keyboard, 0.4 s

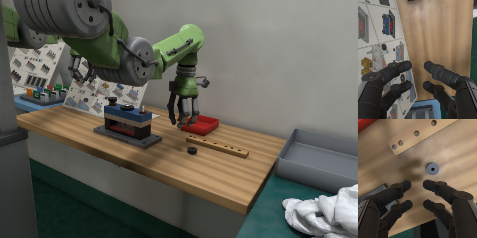R 28 288 837, -1 100 0, 53 1 -85, 17, tips 19 -16 147, 18 17 146, -18 17 146, -18 -16 147. L -370 224 1108, -1 100 0, -68 -1 -74, 18, tips 19 17 147, 18 -17 147, -18 -17 147, -18 17 147. Base. Camera 388, 2 32 95, 100 -7 0

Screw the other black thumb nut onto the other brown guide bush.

R> d34 f43 s17 q3
